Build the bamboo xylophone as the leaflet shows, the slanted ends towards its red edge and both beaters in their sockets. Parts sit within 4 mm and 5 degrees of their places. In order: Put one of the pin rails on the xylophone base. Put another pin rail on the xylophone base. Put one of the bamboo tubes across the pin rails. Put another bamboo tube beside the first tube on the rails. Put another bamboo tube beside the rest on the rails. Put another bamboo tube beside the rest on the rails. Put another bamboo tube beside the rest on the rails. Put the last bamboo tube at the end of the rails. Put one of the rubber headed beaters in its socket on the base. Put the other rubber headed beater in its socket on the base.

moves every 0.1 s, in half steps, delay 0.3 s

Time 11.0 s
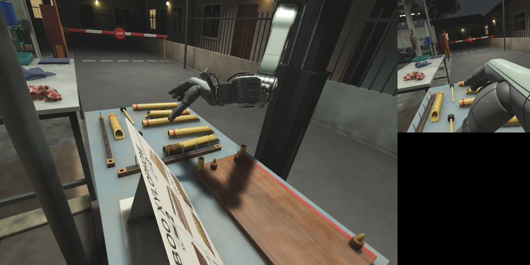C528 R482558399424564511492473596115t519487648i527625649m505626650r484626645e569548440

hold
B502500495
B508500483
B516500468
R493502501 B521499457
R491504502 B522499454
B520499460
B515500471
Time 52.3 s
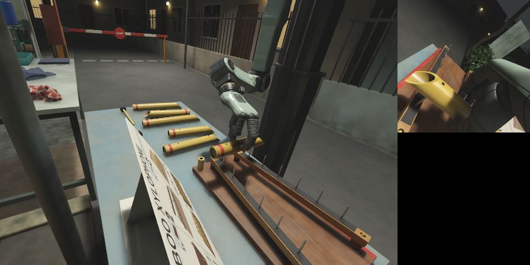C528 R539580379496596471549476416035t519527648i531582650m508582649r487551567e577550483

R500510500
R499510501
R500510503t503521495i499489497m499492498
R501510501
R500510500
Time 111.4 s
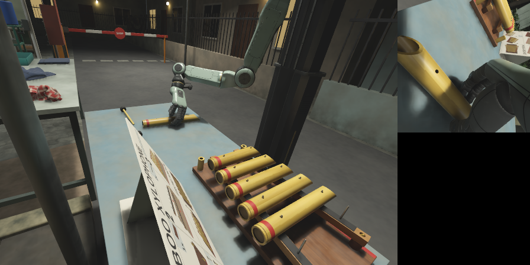C528 R474610480463592491543509410041t520526649i531587650m508585650r487549580e561549492

Rt501515497i500497499m499495498r500500497
Rt502523495i499494498m499491497r500500496
Ri499491498m499490497
Rt501521495i499490498m500489497r500500497
Rt501520495r500500497
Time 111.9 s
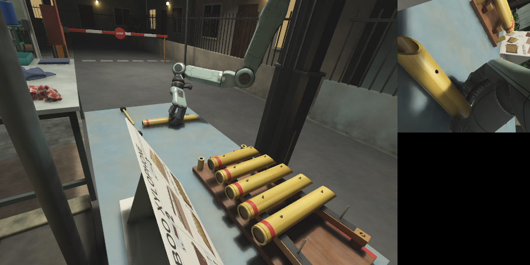C528 R474610480463592491543509410036t520527649i531583650m508583650r487549579e561549492

Rm500489496r500500497
Rr500501497
R500496500r500501497
R501476499
R506454495r500501497
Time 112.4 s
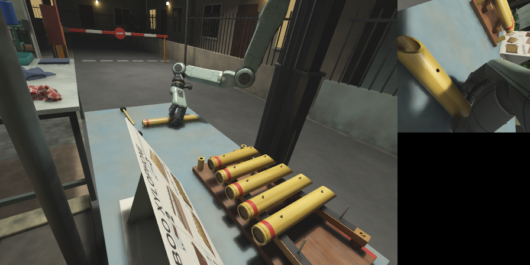C528 R474610480463592491543509410035t520529649i531583650m508582650r487549573e561549492

R529448469499498499500
R554452441499498496500
R570458422497498494500r499501499
R576462414496498493500
R577466409495498491500
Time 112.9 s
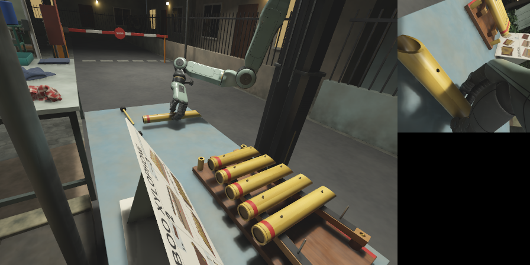C528 R477602477463593490544508411035t520529649i531583650m509582650r487550569e564549491

R576470408495496491500
R576472408495496491500
R575472406495496491500
R573472405493496493500
R572472404493498493500
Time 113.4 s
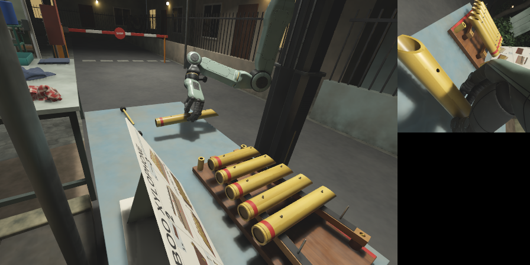C528 R497592453470595488546504411035t520529649i531583650m509582650r486551568e581551488

R571472402492498491500
R568470402492496491500
R565472402493496493500
R564472403495496494500
R562472402493496495500
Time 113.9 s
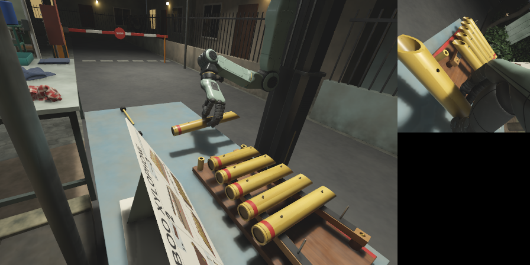C528 R518584427477596484548497412035t520529649i531583650m509582650r486551568e589550491

R561472400
R561472400495498497500
R560472399495496497500
R557470396
R558470394499498501500
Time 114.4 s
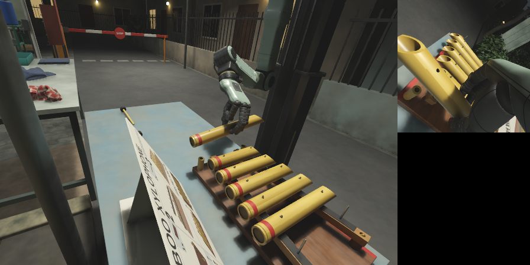C528 R536576400481596481550493414035t520529649i531583650m509582650r486551568e584550492

R559470391498498504500
R559470389500498506500
R557470387501498507500
R556470386500500508500
R553474385501500510500
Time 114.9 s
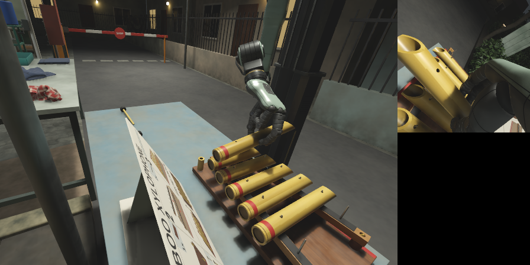C528 R553569371481596480552493415035t520529649i531583650m509582650r486551568e576550477

R553476385502500511500
R552488384504500513500
R551504382504500513500
R546532395502500509500
R536560414500500506500
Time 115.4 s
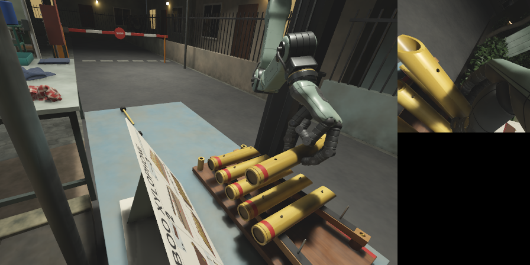C528 R568562341472595484553501415035t520529649i531583650m509582650r486551568e575543450

R521570446498500504500
R507562475
R499538493
R497516500
hold
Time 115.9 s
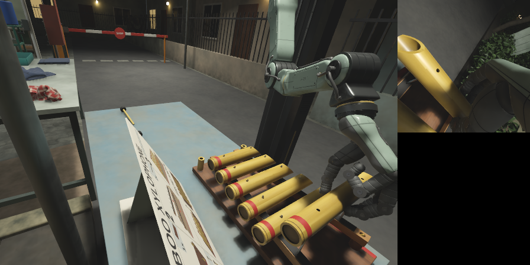C528 R578573316465593488552508415035t520529649i531583650m509582650r486551568e580533431

hold
hold
hold
hold
R500504500499500501500
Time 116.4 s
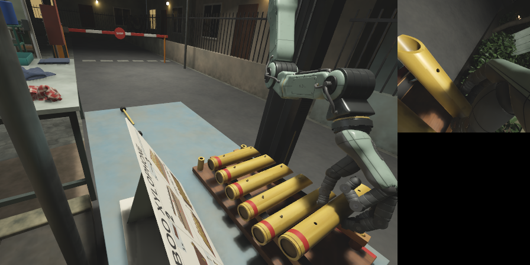C528 R578578315465593486552507415035t520529649i531583650m509582650r486551568e580534431

R500508500
R500510500
R500510500
R499510501
R499510501
R500510500
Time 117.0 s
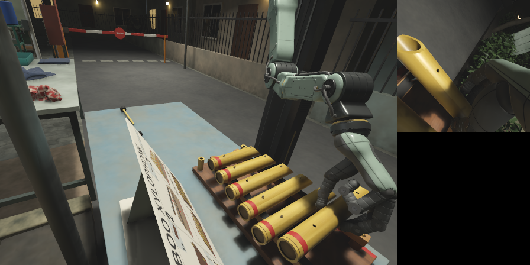C528 R578580315464592486552507415035t520529649i531583650m509582650r486551568e580534432

R501510501
R501510501
R500510500m499490497
R500508500
R500508500
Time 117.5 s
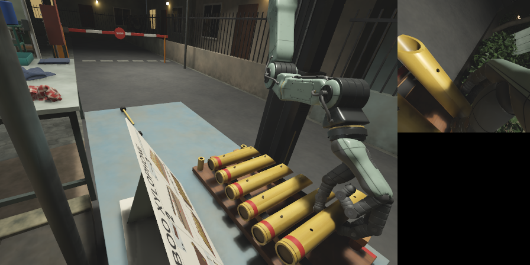C528 R578583315464592486552507415035t520529649i531583650m509582650r486551568e580534432

R500510500
R500510500
R500510500
R500510503
R500510503
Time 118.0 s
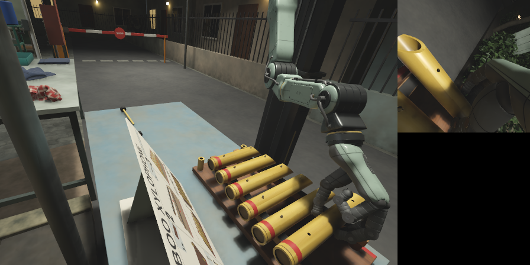C528 R578586315464592486552507415035t520529649i531583650m508582650r486551568e580534432

R500510500
R500510500
R500508500
R500508500
R500510500
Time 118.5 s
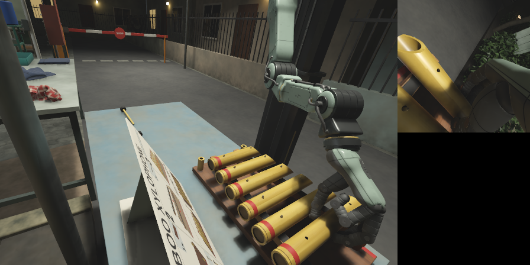C528 R578589315464592486552507415035t520529649i531583650m508582650r486551568e580534432

R501510501
R501508501
R500504500
hold
R499500501
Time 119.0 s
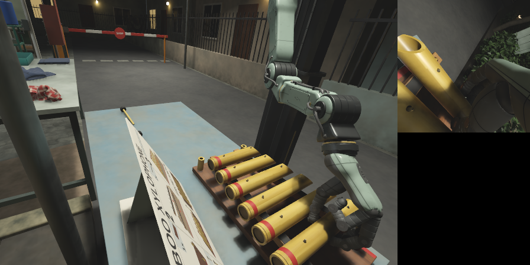C528 R578592315464592486552507415035t520529649i531583650m508582650r486551568e580534432

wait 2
Rt501518495m500491497
Rt500508499i499496499m500496499
Rt500499500i500501500m499500500
Rm500501500
Ri500501500m500501500
Rt501500500i500501500m500501500
Rt500499500i500502500m500502500
Rt500498500i500502500m500503500
Rt500498500m500502500
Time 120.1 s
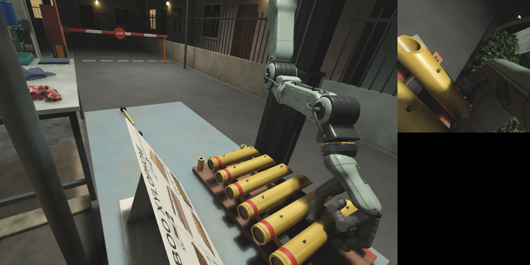C528 R578592315464592486552507415039t520527649i531585650m508584650r486551568e580534433

Rt500497500
hold
R500484500
R499462501
R496440504t500499500r500499502
R490426509500502500500t500501500r500498506
R467426526497508494500r501499506
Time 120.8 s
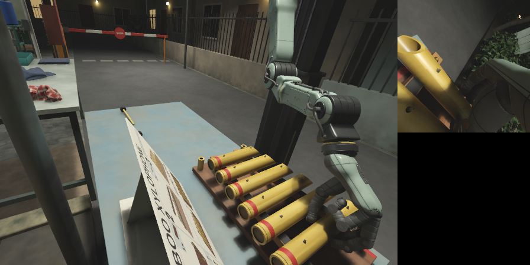C528 R578591315464592486552507415043t520525649i531587650m508587650r486551568e580534433

R439434552495514486500m500500499r501499507
R417454569491518481500t500501500r501499506
R408476577488520478500
R405496580488522478500r500500503
R405506580487524479500
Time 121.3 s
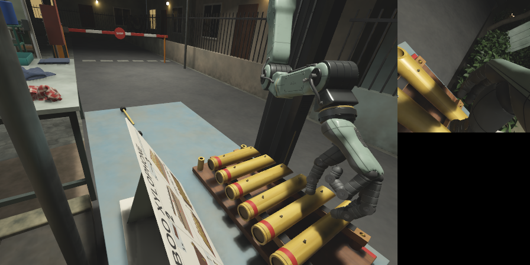C528 R571573321468594485547502412043t520525649i531587650m508587650r487549575e577537438

R405514580486526481500
R408518580485526484500
R408520580488528487500
R408520580489528491500
R409520578492528494500
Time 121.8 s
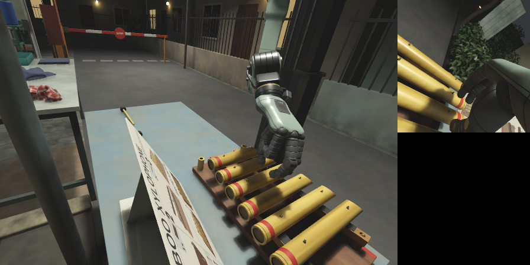C528 R546571342484596477526482405042t520525649i531587650m508587650r487549580e570546460

R411520577495530494500
R409520576496532496500
R409520576499534499500
R411520577503534500500
R409518576504534499500
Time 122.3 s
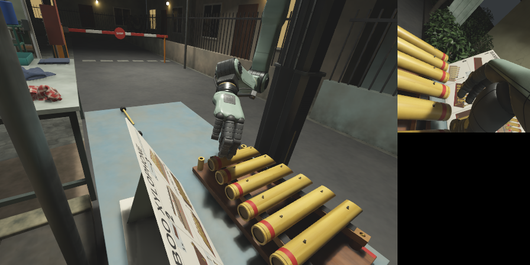C528 R521576364486595471499471404042t520525649i531587650m508587650r487549580e573550477

R409518573507534499500
R411520574509534498500
R409520576512536495500
R408518574514536495500
R407518573513534494500
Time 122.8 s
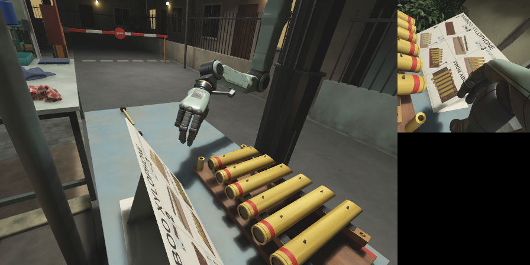C528 R496581385481596477468472409042t520525649i531587650m508587650r487549580e575550483

R407520573513534491500
R407522573515534490500
R407524573513532488500
R408530571509530486500
R414538569508530488500
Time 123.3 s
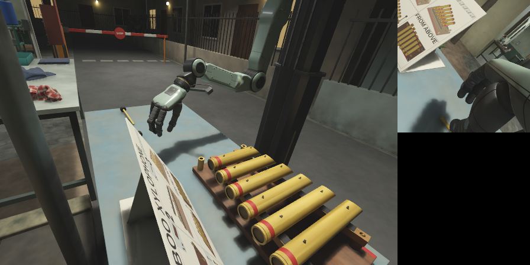C528 R471586406483598493439485422042t520525649i531587650m508587650r487549580e568550480

R433542554506522492500
R457542533503514495500
R478530517
R493512507
R500502500501502501500
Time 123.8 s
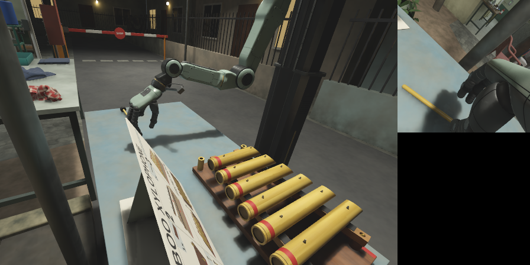C528 R449595425495600504420499440042t520525649i531587650m508587650r487549580e553546477

hold
hold
R500522500i500499500
R500542500t500504500i500495500m500496500
R500546500t500505500
